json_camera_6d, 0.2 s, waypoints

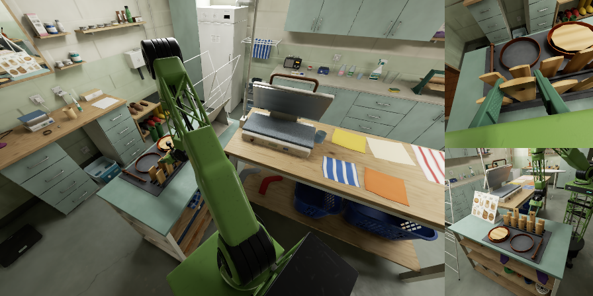R -378 68 1054, -72 19 67, 44 -63 65, 56. Base. Camera 952, 0 -72 -70
{"arm": {"position": [-0.378, 0.068, 1.054], "rotation": [-0.545, -0.755, -0.364, 0.437, -0.626, 0.646], "gripper": 0.056}, "base": [0.000, 0.000, 0.000]}

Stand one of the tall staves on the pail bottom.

{"arm": {"position": [-0.378, 0.050, 1.036], "rotation": [-0.544, -0.757, -0.363, 0.441, -0.625, 0.644], "gripper": 0.048}, "base": [0.000, 0.000, 0.000]}
